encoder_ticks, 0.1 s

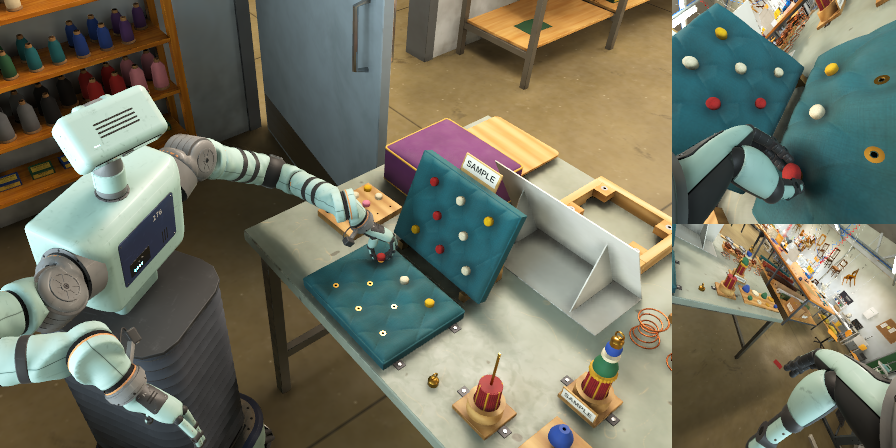R joints 55 120 -35 130 113 -65 61, 403 -354 312, 0 0 -100, 100 0 0, 81, tips 13 -10 103, 18 89 104, 3 90 105. L joints 18 52 -10 108 54 -97 84, 494 400 46, 0 1 -100, -87 -48 0, 21, tips 13 -22 105, 18 -55 106, 3 -56 106. Torso joints 242. Base. Camera 863 -737 1255, -30 67 -68, 92 40 -1
2677,3416,1647,3529,3337,1305,2737,81,13,-10,103,18,89,104,3,90,105,2257,2640,1931,3279,2664,939,3003,21,13,-22,105,18,-55,106,3,-56,106,242,0,0,2048

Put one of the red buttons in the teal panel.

2677,3416,1647,3529,3337,1305,2737,81,13,-10,103,18,89,104,3,90,105,2258,2644,1935,3284,2673,931,3006,25,13,-21,105,18,-58,106,3,-59,105,242,0,0,2048
